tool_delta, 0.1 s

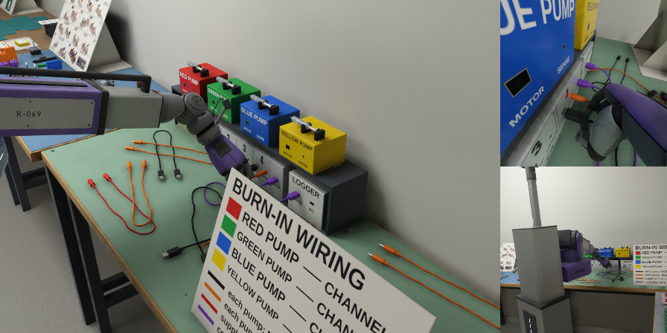R -17 684 1111, 35 88 33, 53 11 -84, 0, tips 16 39 103, 20 53 102, 7 32 70, -8 29 65, -17 31 57. Base. Camera 1530, 0 51 86, 100 1 0

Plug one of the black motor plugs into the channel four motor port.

R506499503501500500500t504516489i502487490m500500500r500500499l500500501
